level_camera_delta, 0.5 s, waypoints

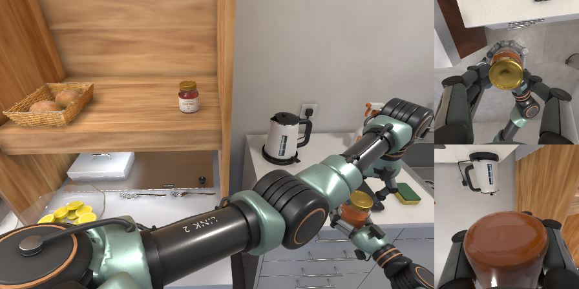R 358 554 453, -34 -1 94, -94 1 -34, 0, tips 0 -9 134, 12 7 135, -12 8 135. L 373 468 409, 0 100 0, 99 0 -12, 52, tips 0 35 145, 12 -34 147, -12 -34 147. Camera 763, 0 59 81, 100 0 0

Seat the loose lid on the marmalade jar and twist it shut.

R500500500499500500500t500518489i500491497m500491497 L501500498500615500485t500473492i500522495m500522495
